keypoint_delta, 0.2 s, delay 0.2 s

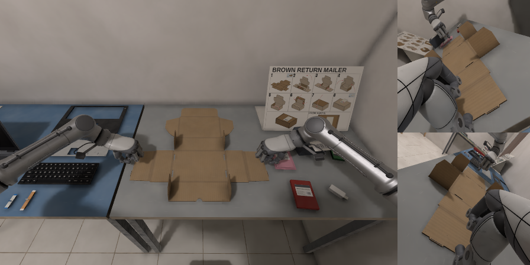R 263 625 411, -17 98 0, -98 -17 0, 7, tips 15 23 122, 22 45 69, 6 47 80, -11 43 71. L -256 625 415, 18 98 0, -98 18 0, 9, tips 15 -21 122, 22 -45 69, 6 -47 80, -11 -43 71. Base. Head 0 47. Camera 658, 0 73 68, 100 0 0

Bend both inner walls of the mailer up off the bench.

R500512503505501500496499500t500501500i500500500m500500500r500500500 L500512502496500500505499500t500501500i500500500m500501501r500500500 B500500500
